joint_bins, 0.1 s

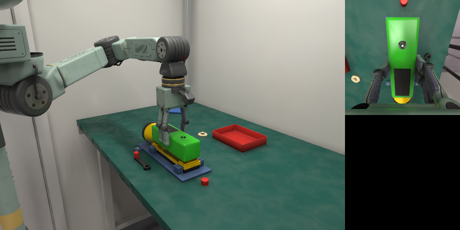R joints -16 103 80 120 73 92 2, 507 -293 84, 0 0 -100, -95 30 0, 55. Torso joints 602. Base. Camera -29 -739 376, 73 61 -31, 64 -77 -2

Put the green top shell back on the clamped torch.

128 128 128 128 128 128 128 99 128 128 128 128
